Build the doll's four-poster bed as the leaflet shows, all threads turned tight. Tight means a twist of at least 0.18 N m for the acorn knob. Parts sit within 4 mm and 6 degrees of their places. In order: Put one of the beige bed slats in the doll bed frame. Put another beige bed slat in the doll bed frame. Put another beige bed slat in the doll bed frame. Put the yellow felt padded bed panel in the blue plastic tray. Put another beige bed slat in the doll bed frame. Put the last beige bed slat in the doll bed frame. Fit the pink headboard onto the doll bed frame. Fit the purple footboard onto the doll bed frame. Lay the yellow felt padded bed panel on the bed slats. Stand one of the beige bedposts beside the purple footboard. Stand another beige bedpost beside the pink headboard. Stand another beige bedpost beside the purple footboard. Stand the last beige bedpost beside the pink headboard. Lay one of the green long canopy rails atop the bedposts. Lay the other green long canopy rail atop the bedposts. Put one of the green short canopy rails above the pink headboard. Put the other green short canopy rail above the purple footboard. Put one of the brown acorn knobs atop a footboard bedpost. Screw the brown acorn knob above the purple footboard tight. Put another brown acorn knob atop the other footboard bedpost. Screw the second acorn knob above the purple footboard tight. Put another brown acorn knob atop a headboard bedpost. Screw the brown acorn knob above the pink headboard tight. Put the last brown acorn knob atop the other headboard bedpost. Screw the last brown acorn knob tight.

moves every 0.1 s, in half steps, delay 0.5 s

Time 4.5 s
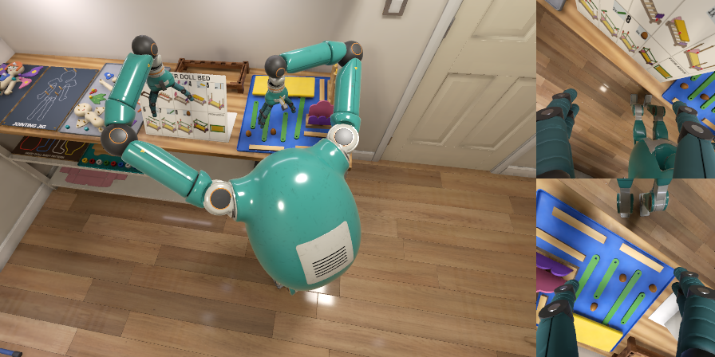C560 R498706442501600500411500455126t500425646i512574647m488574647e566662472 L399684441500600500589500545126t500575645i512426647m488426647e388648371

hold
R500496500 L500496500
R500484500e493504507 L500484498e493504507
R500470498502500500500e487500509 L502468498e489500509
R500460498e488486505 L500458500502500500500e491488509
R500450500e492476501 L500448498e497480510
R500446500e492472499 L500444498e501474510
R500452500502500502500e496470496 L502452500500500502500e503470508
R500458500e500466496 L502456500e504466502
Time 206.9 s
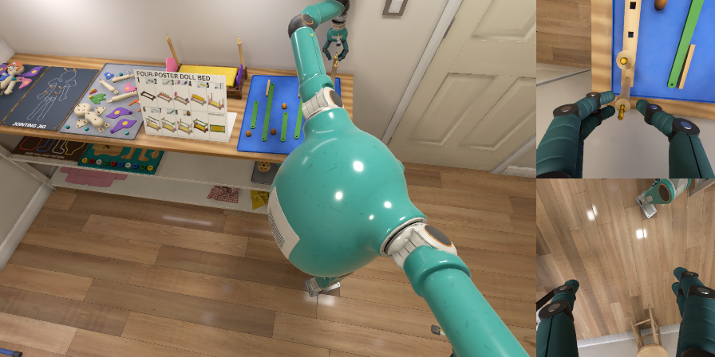C560 R617741248500600500532500595126t500425646i512574647m488574647e583621220 L567713542505600500401505510022t500520645i512480646m488481646e522642482

Lt500500501i500503500m500502500
Lt500488496i500508497m500508497
Lt500477489i500515493m500515493
Lt500472484i500520490m500520490
Lt500475486
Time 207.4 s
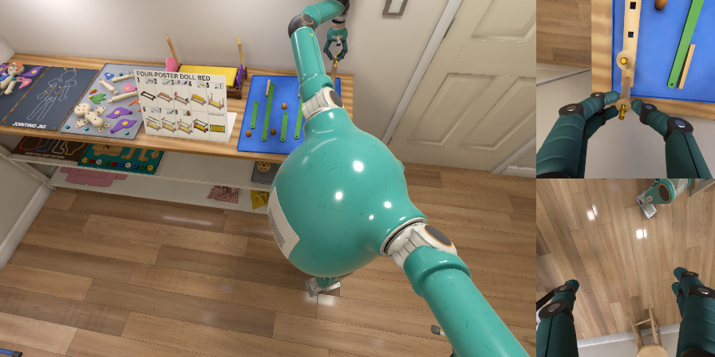C560 R617741248500600500532500595126t500425646i512574647m488574647e583621220 L567713542505600500401505510016t500517645i512484647m488484646e522642482

Lt500474486i500521490m500521490
hold
hold
hold
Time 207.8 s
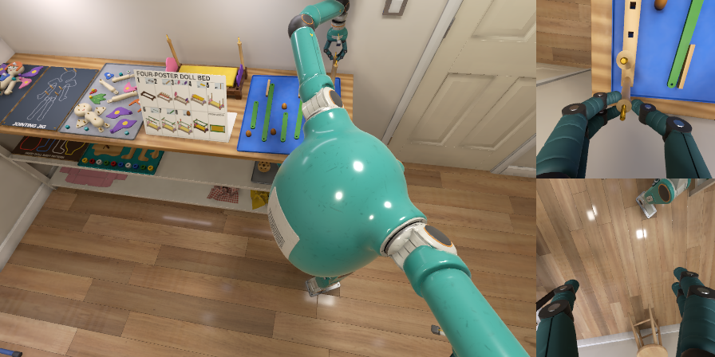C560 R617741248500600500532500595126t500425646i512574647m488574647e583621220 L567713542505600500401505510010t500514645i512487646m488487646e522642482

L500478500
L500454500
L498440501
L500444500
L500464500
hold
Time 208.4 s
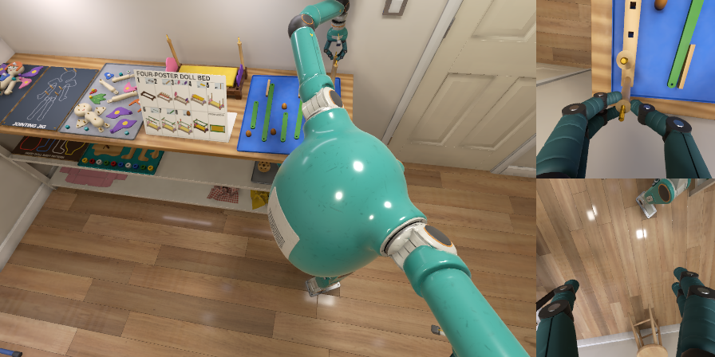C560 R617741248500600500532500595126t500425646i512574647m488574647e583621220 L568712542505600500401505510009t500513644i512487646m488487645e522641482

hold
hold
L500500500
B500500501
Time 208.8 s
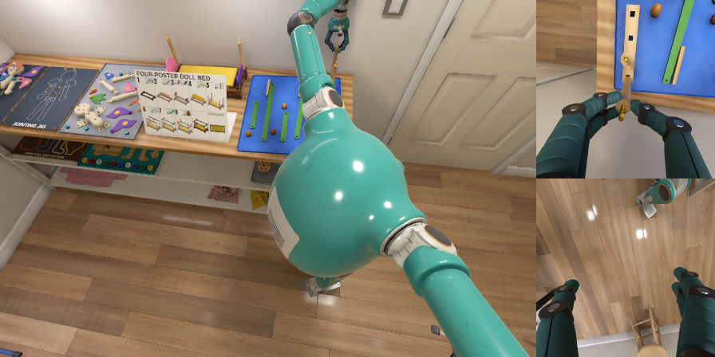C560 R617741248500600500532500595126t500425646i512574647m488574647e583621220 L567701542505600500401505510009t500513644i512487646m488487645e521639481

B500500508
B500501520
B500501535
B501501548
B501501559
B501502567
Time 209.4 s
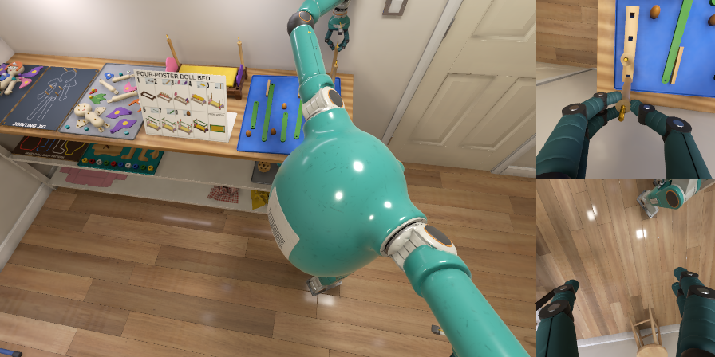C560 R618741249500600500531500595126t500425646i512574647m488574647e584621220 L566701542505600500401505509009t500513644i512487646m488487645e520639481

B501502571
B501502572
B501502570
B501501565
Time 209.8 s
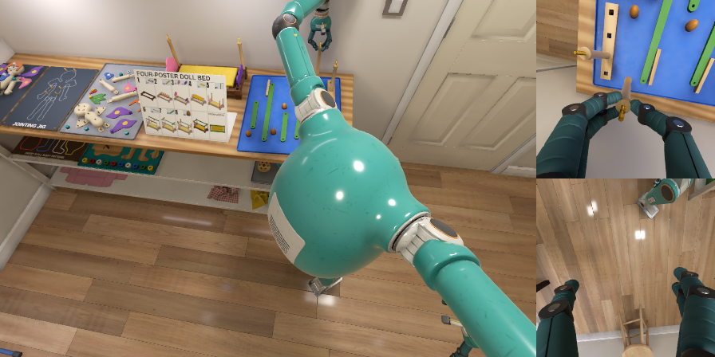C560 R632741262500600500516500599126t500425646i512574647m488574647e601621227 L534701543505600500400505493009t500513644i512487646m488487645e502639476

B501501557
B501501546
B500501533
B500500518
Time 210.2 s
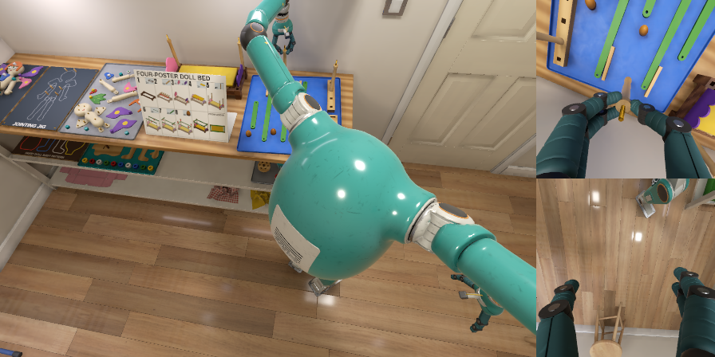C560 R646741280500600500497500600126t500425646i512574647m488574647e625621242 L497701537505600501404505474009t500513644i512487646m488487645e475639464

hold
hold
hold
hold
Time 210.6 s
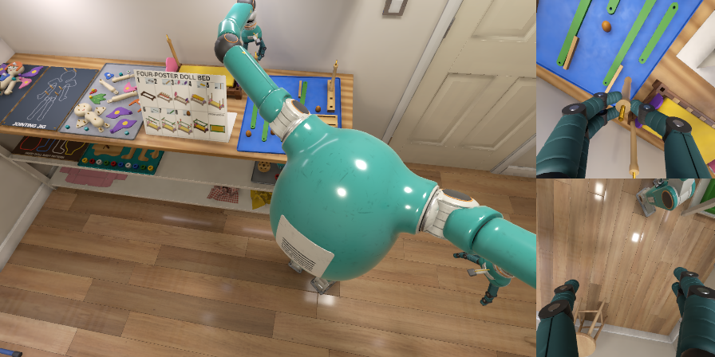C560 R655741295500600499482501598126t500425646i512574647m488574647e639621254 L470701528505600502408506460009t500513644i512487646m488487645e458639453

hold
hold
hold
L482484498500512500500
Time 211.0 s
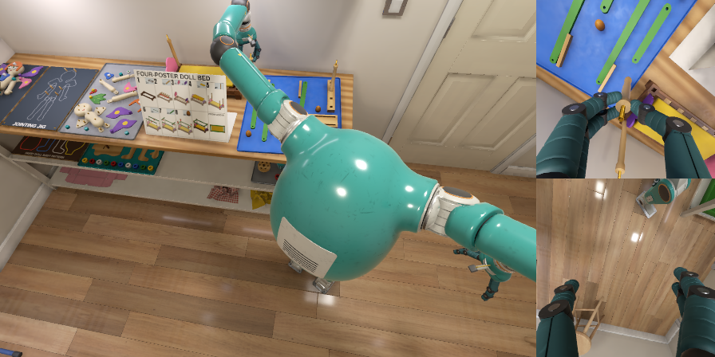C560 R656741296500600500481500598126t500425646i512574647m488574647e640621255 L468701527505600502409505460009t500513644i512487646m488487645e457639452

L459464497500528500500
L439444496500542500500
L429438495500548500500
L435446495500544500500
L449460495500538500500
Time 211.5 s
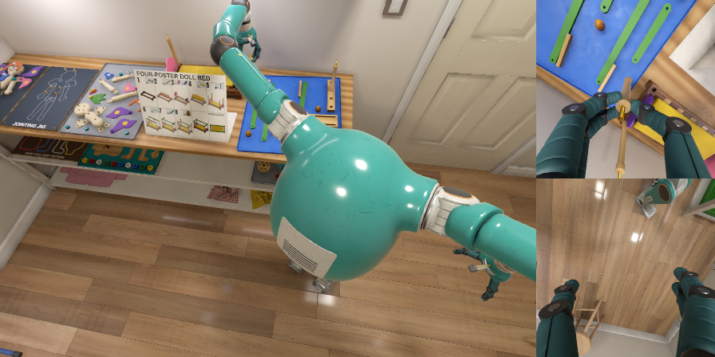C560 R656741296500600500481500598126t500425646i512574647m488574647e640621255 L468700527505600502408505461009t500513644i512487646m488487645e457639452

L461478497500530500500
L469498498500522500500
L480528499500514502500
L488550500500508502500
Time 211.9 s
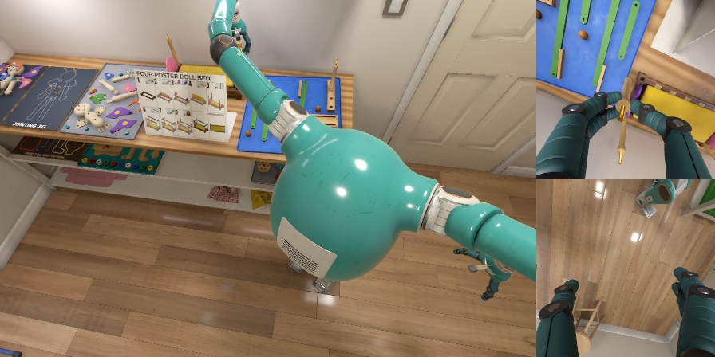C560 R656741296500600500481500598126t500425646i512574647m488574647e640621255 L454688526506600500401506490009t500513644i512487646m488487645e458638452

L496556499
L498548500
L500530500
hold
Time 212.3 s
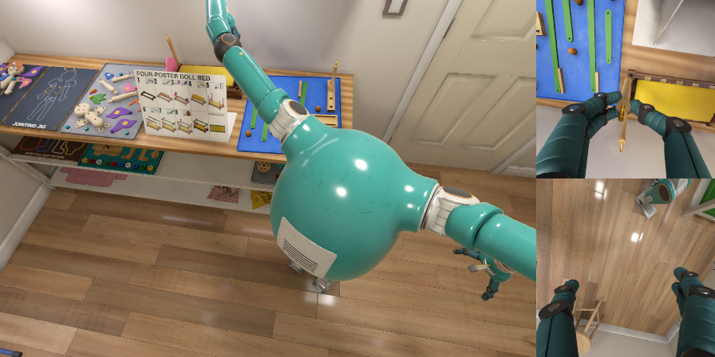C560 R656741296500600500481500598126t500425646i512574647m488574647e640621255 L446685525506600499401506510009t500513644i512487646m488487645e460639454

hold
L500498500
hold
hold
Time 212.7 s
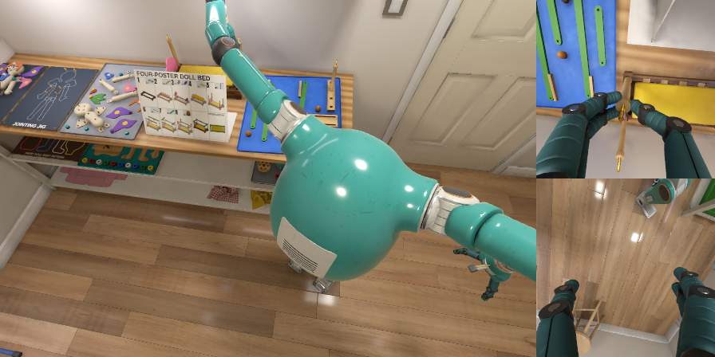C560 R655741296500600500481500598126t500425646i512574647m488574647e640621255 L445696525505600499401505513009t500513644i512487646m488487645e458641453

L502500502
hold
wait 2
L502502500
L504504497
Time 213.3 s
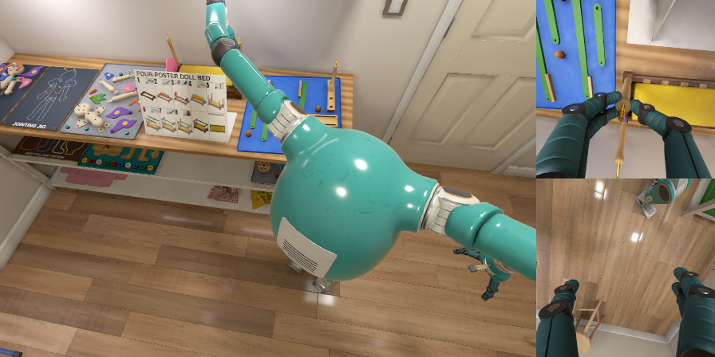C560 R656741296500600500481500598126t500425646i512574647m488574647e640621255 L445697525505600499401505512009t500513644i512487646m488487645e458641453

L504508497
L502510498
L500512500
L500510500
L500510500
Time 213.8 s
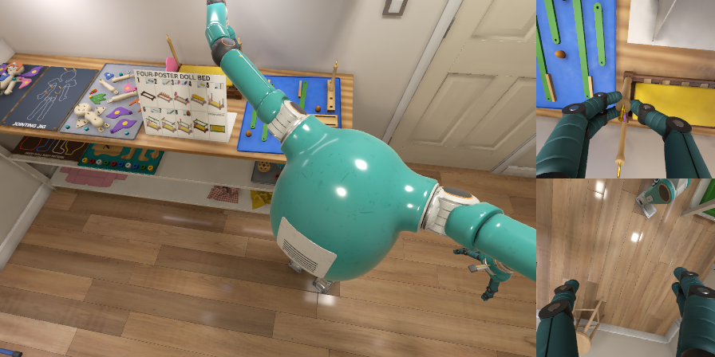C560 R656741296500600500481500598126t500425646i512574647m488574647e640621255 L446697525505600499401505513009t500513644i512487646m488487645e458641453

L500510500
L500514500
L500500500
hold
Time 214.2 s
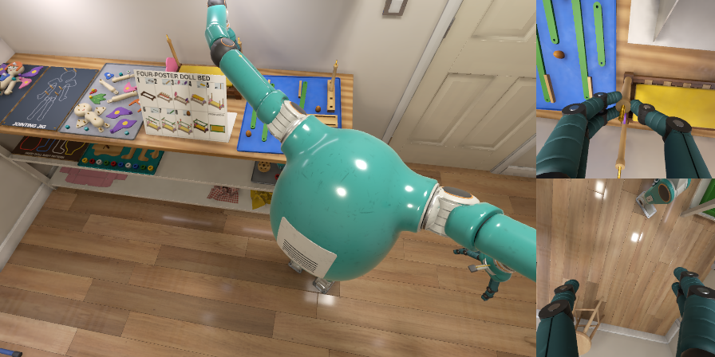C560 R656741296500600500481500598126t500425646i512574647m488574647e640621255 L446700525505600499401505512009t500513644i512487646m488487645e457641452

hold
hold
hold
hold
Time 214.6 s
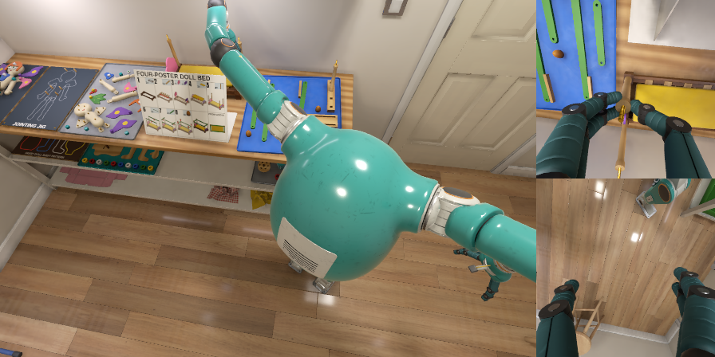C560 R656741296500600500481500598126t500425646i512574647m488574647e640621255 L446700525505600499401505512009t500513644i512487645m488487645e457641452

L500498502
L500494502
L500492502
L500492500
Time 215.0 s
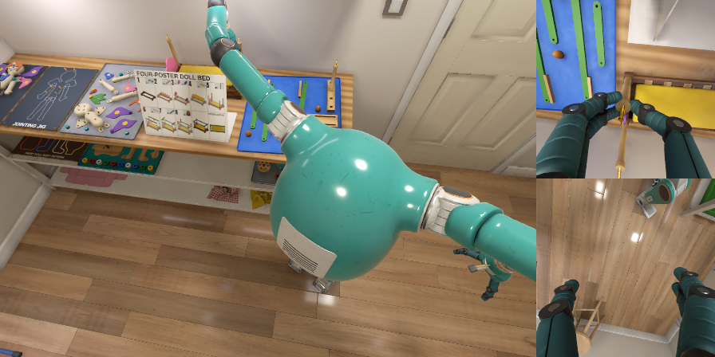C560 R656741296500600500481500598126t500425646i512574647m488574647e640621255 L446700525505600499401505512009t500513644i512487645m488487645e457641452

L500498500
L498502500
L498506500
L500508500
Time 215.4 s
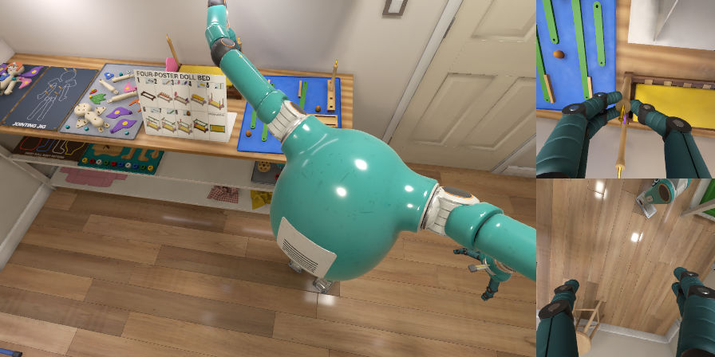C560 R656741296500600500481500598126t500425646i512574647m488574647e640621255 L446699525505600499401505513009t500513644i512487645m488487645e457641453

L500510500
L500510500
L500512500
L500500500
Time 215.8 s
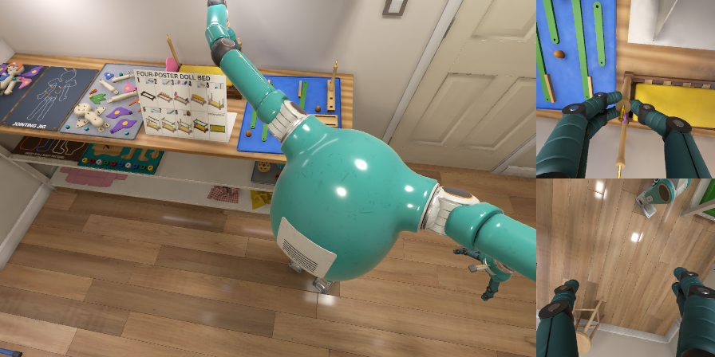C560 R656741296500600500481500598126t500425646i512574647m488574647e640621255 L446699525505600499401505512009t500513644i512487645m488487645e457642453

hold
hold
hold
hold
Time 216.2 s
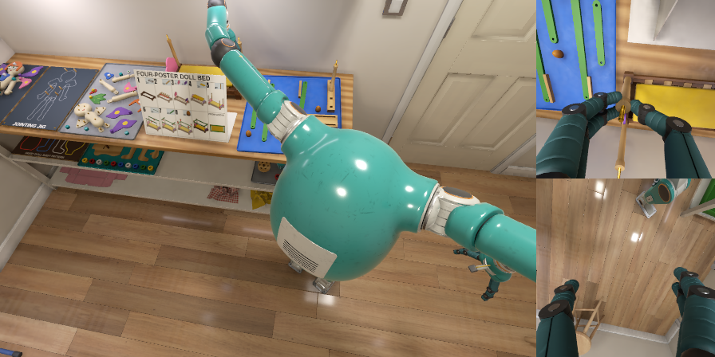C560 R656741296500600500481500598126t500425646i512574647m488574647e640621255 L446700525505600500401505512009t500513644i512487645m488487645e457642452

hold
hold
L500502500
Lt500475487i500520491m500522490
L500504500
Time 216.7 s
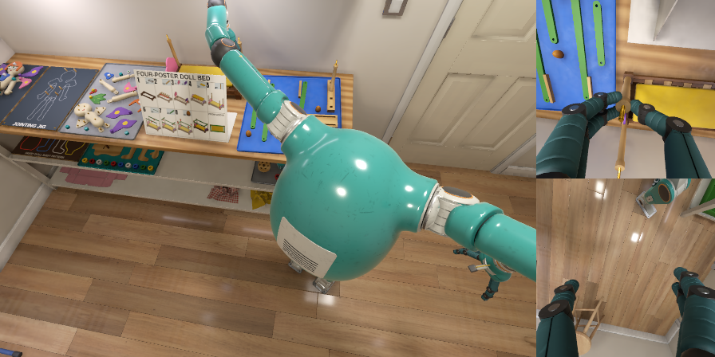C560 R656741296500600500481500598126t500425646i512574647m488574647e640621255 L446700525505600499401505512009t500513644i512487645m488487645e457642453

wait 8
L500502500
L500496502
L500492502
hold
hold
L500500500
L500504500
L500508500
L500510500
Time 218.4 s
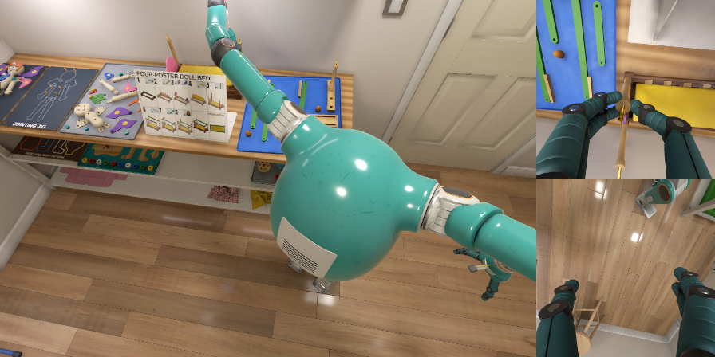C560 R656741296500600500481500598126t500425646i512574647m488574647e640621255 L446699526505600499401506513009t500513644i512487645m488487645e458642453

L500510500
L500510500
L500510500
L500512500
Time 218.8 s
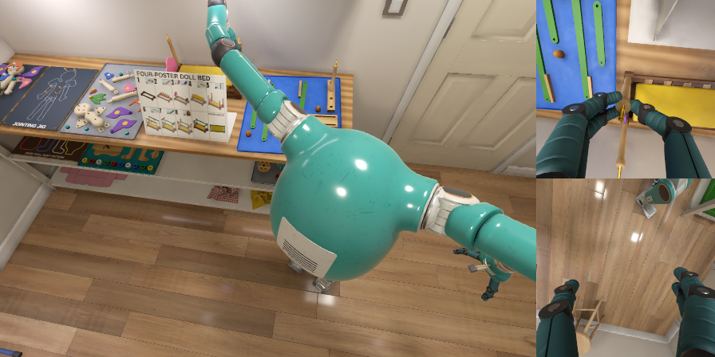C560 R656741296500600500481500598126t500425646i512574647m488574647e640621255 L446700526505600499401505512009t500513644i512487645m488487645e457642453

L500512500
L502510500
L502510500
L500510498
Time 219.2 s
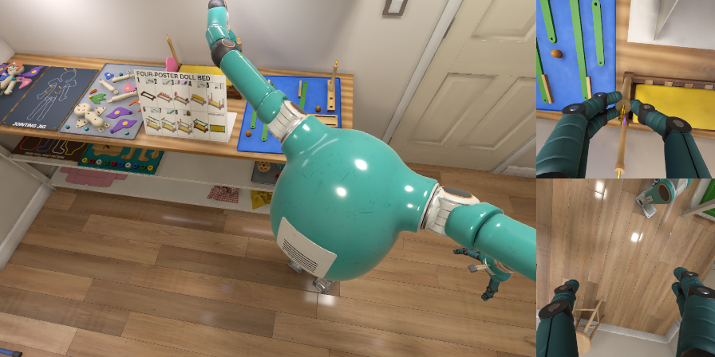C560 R656741296500600500481500598126t500425646i512574647m488574647e640621255 L446702526505600499401505512009t500513644i512487645m488487645e457642453

hold
L500500500
hold
hold
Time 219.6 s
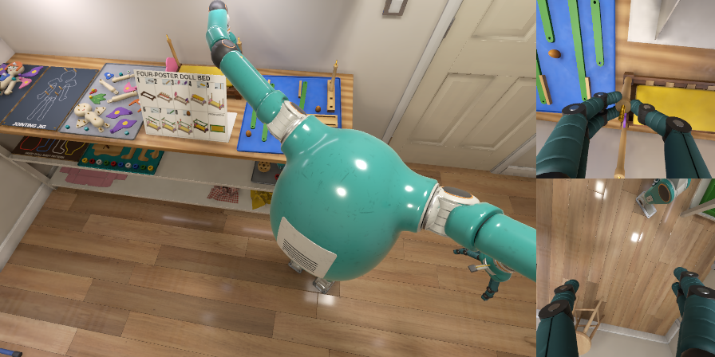C560 R656741296500600500481500598126t500425646i512574647m488574647e640621255 L446704526505600499401505513009t500513644i512487645m488487645e457643453

hold
hold
hold
Lt500481491i500515494m500517492
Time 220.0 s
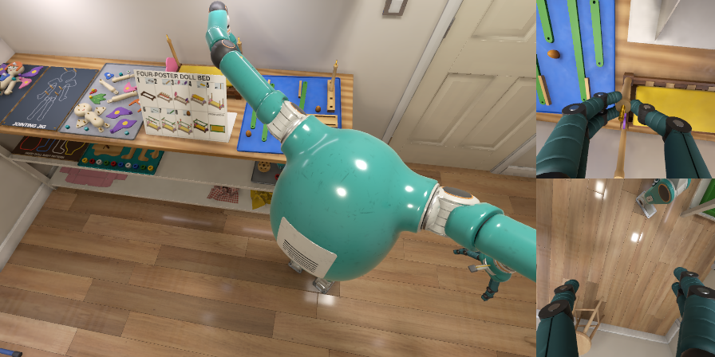C560 R656741296500600500481500598126t500425646i512574647m488574647e640621255 L446704525505600499401505513009t500513644i512487645m488487645e457643453

L500498500t500493497i500505498m500506498
Lt500501500i500499500m500499500
L500492500t500502500i500498500m500498500
L500468500t500503500i500497500m500497500
L504444501t500504500i500496500m500496500
L516434500t500508500i500492500m500492500
L532436500
L555448501t500505501
L577466502m500498501
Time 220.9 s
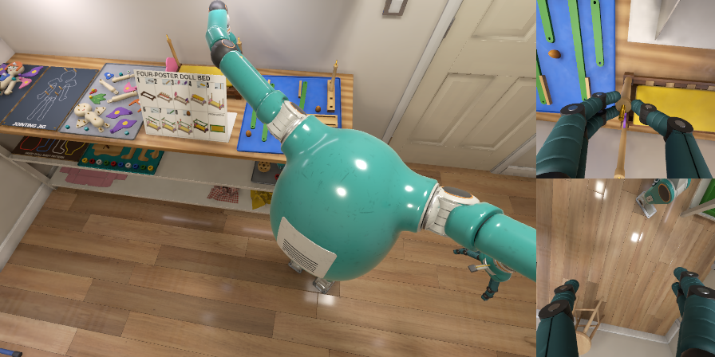C560 R656741296500600500481500598126t500425646i512574647m488574647e640621255 L446701525505600499401505513015t500517645i512484646m488484646e457642452

L597484501
L611498501
L621506500
L625506499
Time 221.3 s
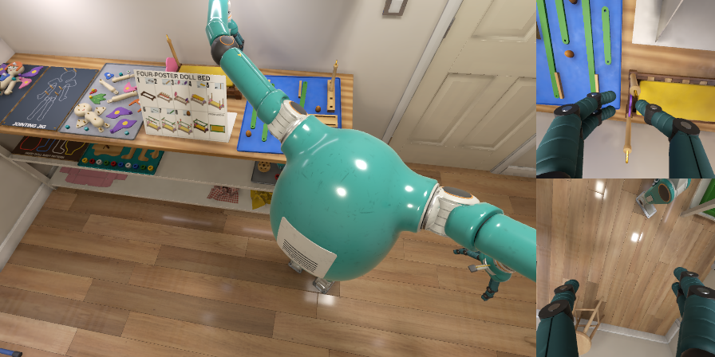C560 R656741296500600500481500598126t500425646i512574647m488574647e640621255 L453688526506600499401506512029t500524645i512477646m488477646e458638452

L623506502
L623506502500498498500
L625506501
L623506502
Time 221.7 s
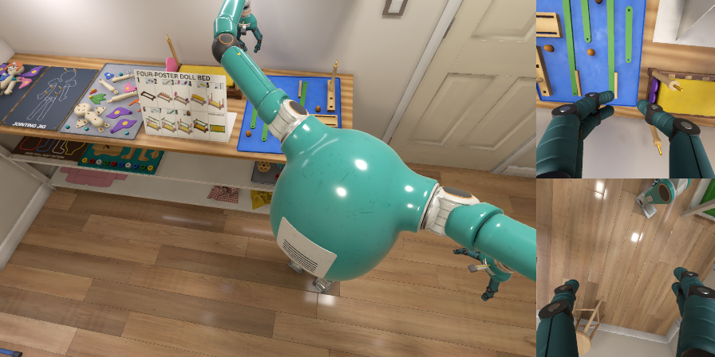C560 R656741296500600500481500598126t500425646i512574647m488574647e640621255 L476687526505600499401505512031t500524646i512477646m488477647e460638454

L623508502
L623506502
L623506502
L623508502500498500500e586506527
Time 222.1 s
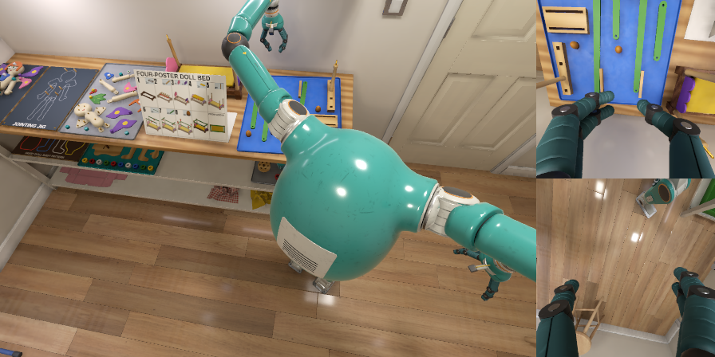C560 R656741296500600500481500598126t500425646i512574647m488574647e640621255 L504688527506600499401506511031t500524646i512476646m488477647e469642460

L623508502
L621508502
L613516501
L595528501
